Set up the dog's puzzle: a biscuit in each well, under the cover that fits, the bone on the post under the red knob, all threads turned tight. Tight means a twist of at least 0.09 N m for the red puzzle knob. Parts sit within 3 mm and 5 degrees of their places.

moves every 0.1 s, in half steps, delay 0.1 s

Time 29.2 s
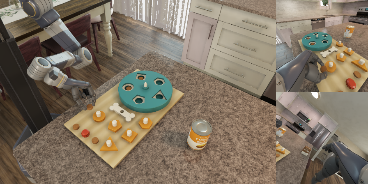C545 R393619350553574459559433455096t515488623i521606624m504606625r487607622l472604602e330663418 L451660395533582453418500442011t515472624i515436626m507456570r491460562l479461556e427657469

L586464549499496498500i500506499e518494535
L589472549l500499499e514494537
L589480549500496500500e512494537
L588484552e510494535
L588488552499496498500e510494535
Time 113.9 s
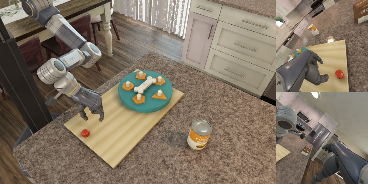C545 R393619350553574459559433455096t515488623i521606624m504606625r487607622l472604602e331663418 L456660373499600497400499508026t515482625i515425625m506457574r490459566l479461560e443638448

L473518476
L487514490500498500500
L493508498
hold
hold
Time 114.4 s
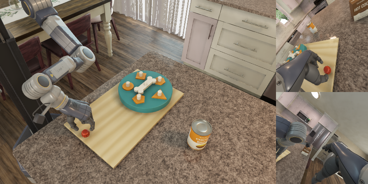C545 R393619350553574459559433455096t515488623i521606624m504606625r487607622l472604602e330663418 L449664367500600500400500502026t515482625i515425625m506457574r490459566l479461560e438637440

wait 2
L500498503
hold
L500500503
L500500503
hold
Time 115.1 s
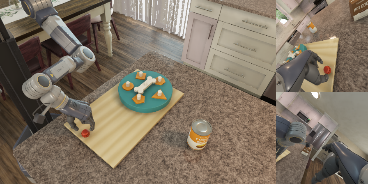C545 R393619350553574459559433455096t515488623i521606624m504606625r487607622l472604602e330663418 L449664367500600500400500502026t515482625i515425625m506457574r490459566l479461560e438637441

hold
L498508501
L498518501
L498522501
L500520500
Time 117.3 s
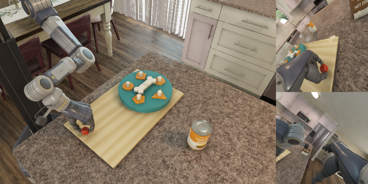C545 R393619350553574459559433455096t515488623i521606624m504606625r487607622l472604602e330663418 L450666367500600500400500501014t516473624i516433625m506457571r490459563l479461557e438638441

L540450540497474500500m500500497l500500498e565432514
L550462550500472500500m500500497r500500497l500500498e589400531
L560472562501468502500e578402540
L564478567501466502500m500500497r500499497l500499498e558422543
L565484565500466500500e542444546
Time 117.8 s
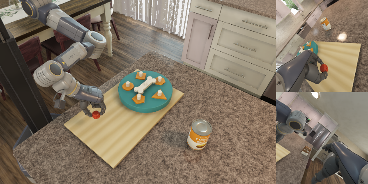C545 R393619350553574459559433455096t515488623i521606624m504606625r487607622l472604602e330663418 L462654379500600500403500476013t516473624i516432626m506457567r490459559l479460554e454619447

L564488564500466500500t500487497m500500497r500499498l500499498e533452548
L564490564500468500500e528450544
L565494565502468499500m500499498r499499499l500499499e525442544
L565496565500466500500e521438542
L565496565500466500500e515442542
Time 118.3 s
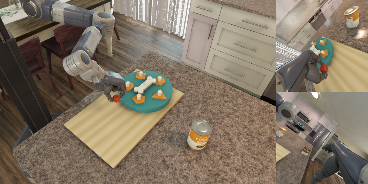C545 R393619350553574459559433455096t515488623i521606624m504606625r487607622l472604602e330663418 L481652397500600500415500447014t515473624i516433626m506456563r490458557l478459551e464604460

L565496565500468500500e511444532
L564498564500468500500e509450527
L561498564500468500500e503474523
L559500560500470500500e502496519
L549502551500476500500
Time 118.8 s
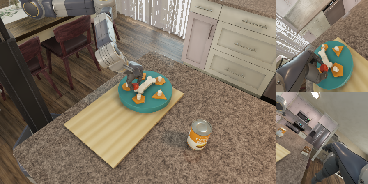C545 R393619350553574459559433455096t515488623i521606624m504606625r487607622l472604602e330663418 L500651415500600500437500422014t515473624i516433626m506456563r490458556l478458551e467591470

L537504540502484499500
L524506527502492499500
L513506516
L503502507
L500500503
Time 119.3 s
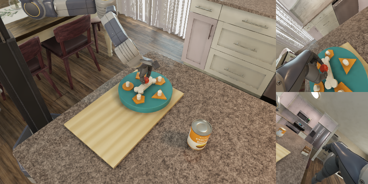C545 R393619350553574459559433455096t515488623i521606624m504606625r487607622l472604602e330663418 L510653425500600500448500415014t515473624i516433626m506456563r490458556l478458551e467592474

hold
hold
hold
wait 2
L495496497
hold
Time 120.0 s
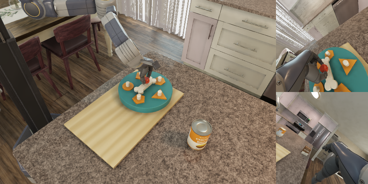C545 R393619350553574459559433455096t515488623i521606624m504606625r487607622l472604602e330663418 L510654425500600500448500415014t515473624i516433626m506456563r490458556l478458551e467592474

hold
L497498503500498500500
hold
hold
L497502500
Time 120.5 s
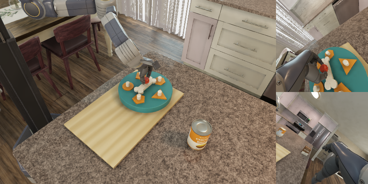C545 R393619350553574459559433455096t515488623i521606624m504606625r487607622l472604602e330663418 L510653425500600500449500414014t515473624i516433626m506456563r490458556l478458551e467592474

L496506498
L496508498
L496510501
L497508503
L498504501
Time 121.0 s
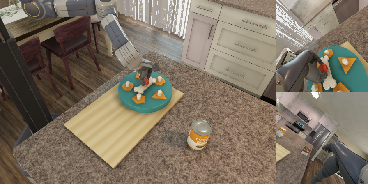C545 R393619350553574459559433455096t515488623i521606624m504606625r487607622l472604602e330663418 L509656425500600500449500414014t515473624i516433626m506456563r490458556l478458551e467594473

hold
hold
hold
L496500501500522500500e501490517
L496500501500548500500
L498498501500574500500
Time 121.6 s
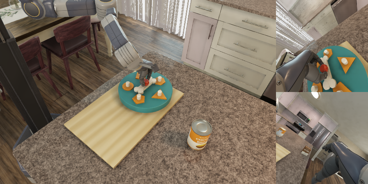C545 R393619350553574459559433455096t515488623i521606624m504606625r487607622l472604602e330663418 L510656425500600500443500418014t515473624i516433625m506456563r490458556l478458551e467593475

L498498501498592501500e494480585
L498500501497600500500
L498500501499604498500e480484596
L496498501500604500500
L496500501500600500500e471498582
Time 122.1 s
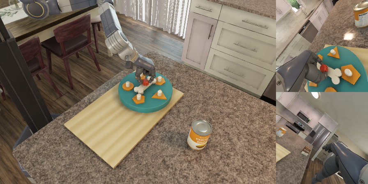C545 R393618350553574459559433455096t515488623i521606624m504606625r487607622l472604602e331663418 L510656425500600500401500490014t516473624i516433625m506456563r490458556l478458551e465588498

L497500500499588498500e475488558
L496498501498576501500
L497498500498570501500
L498498501497566500500e491524520
L498498501497564500500t502487497i502515496m500499500r500499499
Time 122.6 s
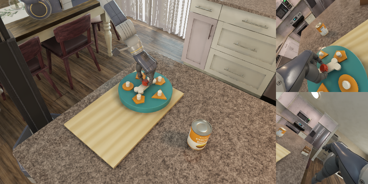C545 R393619350553574459559433455096t515488623i521606624m504606625r487607622l472604602e331663418 L509656425500600501424499565014t515473624i515432626m506456563r490458556l478458551e459588513

L497498500500566500500
L497498500502572499500e502576486
L499498498500578500500e506594462
L497498500500586500500
L496500501500596500500t499486496
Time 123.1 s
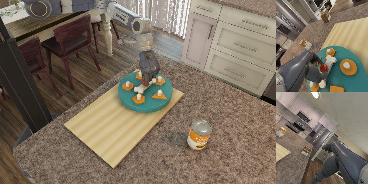C545 R393619350553574459559433455096t515488623i521606624m504606625r487607622l472604602e330663418 L510656425499600500480500598014t517473625i515433625m506455563r490457556l478458551e458605511

L496500501500600497500
L496500501500596497500
L497500503502588499500
L497498503502574499500
L497498503502556499500
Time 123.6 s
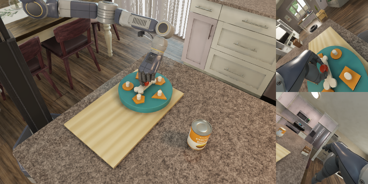C545 R393619350553574459559433455096t515488623i521606624m504606625r487607622l472604602e330663418 L510656425500600499564501577014t516473624i515433625m506455563r490457556l478458551e466604484

L497498503502532499500
hold
L497498503
hold
hold
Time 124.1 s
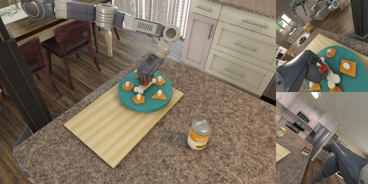C545 R393619350553574459559433455096t515488623i521606624m504606625r487607622l472604602e330663418 L510656425500600499582500557014t516474624i515433625m506455563r490457556l478458551e466601470

hold
L497498503
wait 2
Lt500493498i501507498
Lt500501500i500501500
Lt500502500i500499500
L497498503500496500500t500503500i500498500
L497498503500478500500t500504500i500497500
L497498503500456500500t500505500i500495500m500501503r500501502l500501501e501516578
L497498503500436500500i500495500m500501506r500503503l500500503
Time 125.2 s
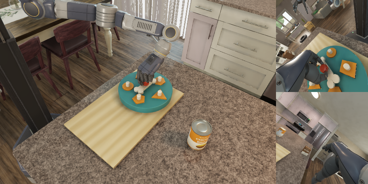C545 R393619350553574459559433455096t515488623i521606624m504606625r487607622l472604602e330663418 L510656425500600500578500563019t516477624i515430626m506455563r490457556l478458551e466602474

L496498501500420500500r500502506l500501504
L494496499499408498500t499501500i500499500m500500506r500501504l501503504e472528612
L494494499499400498500i500501500m500500506l501502505
L494496499497404500500r500500502e468502585
L496498498497412500500m500500502r500500502
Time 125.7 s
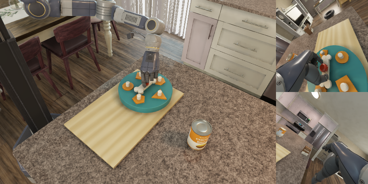C545 R393619350553574459559433455096t515488623i521606624m504606625r487607622l472604602e330663418 L510656426500600501510499599025t515480624i515425626m506456571r490460562l478461556e460608504

L496498498500418500500m500500501r500500502l500500502
L496496498500424500500r500500502
L497496500498426501500m500500501r500500502
L497498500498426501500r500500502l501500500
L497498500500424500500
